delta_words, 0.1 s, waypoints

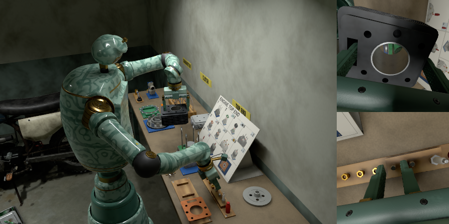R 158 917 1083, 36 93 10, 28 0 -96, 26. L 0 701 1424, 2 100 0, 100 -2 2, 106. Base. Camera 976, -3 45 89, 100 6 0

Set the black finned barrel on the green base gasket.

R left 1 near 1 ccw 1 L right 9 up 10 near 13 cw 13 close 10 B500500500
